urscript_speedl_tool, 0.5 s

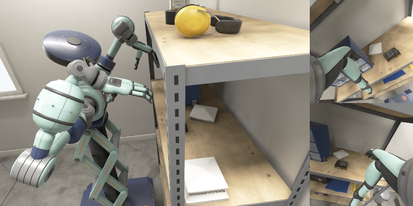R -119 348 610, 13 92 36, 99 -10 -8, 96, tips 15 -37 106, 21 130 107, 4 130 108, -13 130 104. L -68 339 943, 0 100 0, -100 0 -9, 96, tips 15 12 123, 21 -106 124, 4 -106 125, -13 -107 122. Camera 1721, -4 51 86, 100 8 0

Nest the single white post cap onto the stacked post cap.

speedl(in_tool([-0.012, 0.022, 0.054, -0.04, 0.16, 0.03]), a=5) # right
rq_move(0) # right
set_thumb([0.000, 0.000, 0.000]) # right
set_index([0.000, 0.000, 0.000]) # right
set_middle([0.000, 0.000, 0.000]) # right
set_ring([0.000, 0.000, 0.000]) # right
speedl(in_tool([0.000, 0.000, 0.000, 0.00, 0.00, 0.00]), a=5) # left
rq_move(0) # left
set_thumb([0.000, 0.000, 0.000]) # left
set_index([0.000, 0.000, 0.000]) # left
set_middle([0.000, 0.000, 0.000]) # left
set_ring([0.000, 0.000, 0.000]) # left
